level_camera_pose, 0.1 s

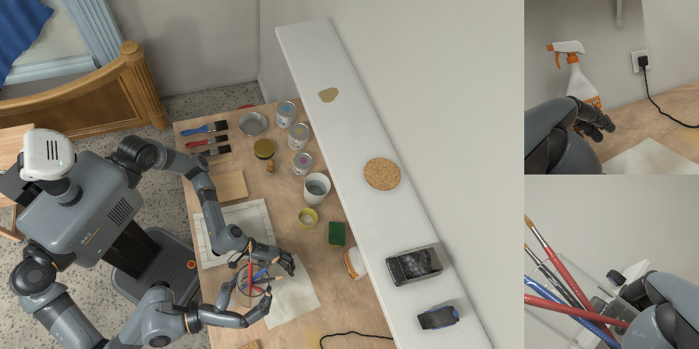R -4 788 131, 64 0 77, 77 -1 -64, 40, tips 17 16 123, 26 74 124, 6 71 124, -15 72 121. L 68 1262 247, 33 82 -47, -94 32 -9, 88, tips 17 5 123, 28 -99 125, 6 -99 125, -17 -99 121. Camera 2240, 1 89 45, 100 -1 0
R499697283564500577577499436040t500500500i500500500m500500500r500500500 L517815312533582453406532491088t500500500i500500500m500500500r500500500

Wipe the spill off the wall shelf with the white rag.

R499697283564500577577499436025t503526495i498482496m500490497r500494498 L517816311531584455405531492081t500494500i500505500m500505500r500504500
